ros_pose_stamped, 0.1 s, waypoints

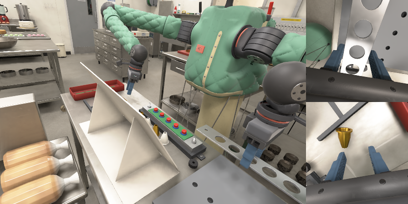R 544 -147 899, 24 -8 -97, -33 -95 0, 48. L 489 496 964, 0 0 -100, 100 5 0, 52. Camera 889 601 1273, -50 -73 -47, -84 53 7
right_pose: {position: {x: 0.5440, y: -0.1469, z: 0.8994}, orientation: {x: 0.978, y: -0.164, z: 0.124, w: 0.021}}
right_gripper: {position: 0.0476}
left_pose: {position: {x: 0.4890, y: 0.4961, z: 0.9641}, orientation: {x: 0.688, y: 0.726, z: 0.001, w: 0.001}}
left_gripper: {position: 0.0516}

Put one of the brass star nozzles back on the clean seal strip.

right_pose: {position: {x: 0.5460, y: -0.1311, z: 0.9004}, orientation: {x: 0.845, y: -0.481, z: 0.203, w: 0.117}}
left_pose: {position: {x: 0.4891, y: 0.4963, z: 0.9654}, orientation: {x: 0.688, y: 0.726, z: 0.000, w: 0.002}}
left_gripper: {position: 0.0416}
